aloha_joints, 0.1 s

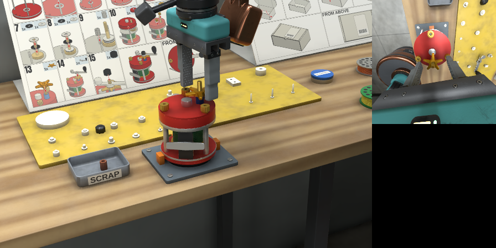R joints -28 0 105 0 75 128, 579 278 132, 0 0 -100, 99 -17 0, 60. Base. Camera -62 898 515, 66 -60 -45, -69 -73 -3
[-0.493, -0.001, 1.831, -0.002, 1.311, 2.230, 0.55, 0.000, 0.000, 0.000]

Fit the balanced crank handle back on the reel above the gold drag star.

[-0.471, 0.001, 1.780, -0.003, 1.361, 2.052, 0.55, 0.000, 0.000, 0.000]
